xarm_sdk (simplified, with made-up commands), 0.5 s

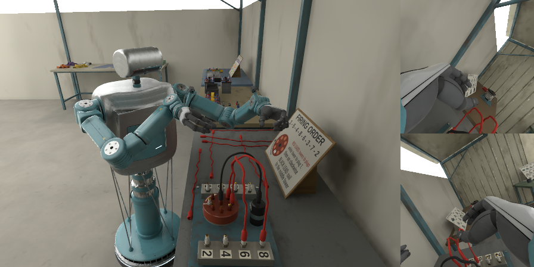R 602 19 394, 86 43 -28, 49 -85 19, 29, tips 15 25 125, 21 69 125, 4 68 125. L 715 185 390, 35 -92 -16, -94 -34 -10, 30, tips 15 -24 125, 21 -69 125, 4 -69 125. Base. Camera 1167 -456 699, -72 56 -41, 61 79 -2
right.set_servo_cartesian([601.7, 18.7, 393.6, 145.4, -70.0, 63.0])
right.set_gripper_position(253)
right.move_thumb(15.4, 25.0, 124.5)
right.move_index(20.9, 68.7, 125.4)
right.move_middle(3.8, 68.4, 124.8)
left.set_servo_cartesian([715.4, 184.7, 390.5, -148.2, -79.4, -101.5])
left.set_gripper_position(262)
left.move_thumb(15.1, -24.3, 124.7)
left.move_index(21.1, -68.7, 125.3)
left.move_middle(3.8, -69.1, 125.3)
base.move(0.0, 0.0, 0.0)

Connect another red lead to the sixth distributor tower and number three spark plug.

right.set_servo_cartesian([600.9, 18.0, 394.2, 145.8, -70.1, 62.7])
right.set_gripper_position(254)
right.move_thumb(15.8, 24.9, 124.7)
right.move_index(20.8, 68.7, 125.4)
left.set_servo_cartesian([714.5, 183.8, 390.8, -147.9, -79.4, -101.7])
left.set_gripper_position(258)
left.move_thumb(14.9, -24.4, 124.8)
left.move_index(20.9, -69.5, 125.1)
left.move_middle(3.8, -69.2, 125.2)
base.move(-20.2, -81.8, 8.2)
